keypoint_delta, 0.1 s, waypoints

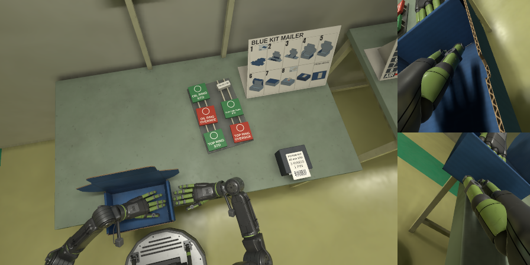R -19 1172 97, -34 94 -5, -93 -35 -13, 27, tips 55 104 74, 27 143 97, 7 148 107, -17 144 97, -39 123 85. L -241 1145 41, 0 100 0, -92 0 -38, 22, tips 56 -104 75, 24 -138 102, 9 -145 111, -20 -140 103, -40 -123 85. Base. Camera 1945, 0 94 34, 100 0 0

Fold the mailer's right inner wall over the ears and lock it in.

R490499498507501501498499500t500500500i500500500m497503498r500500500l500501499 L511500500492500495501502496t499500499i502494495m505505502r503496495 B500500500
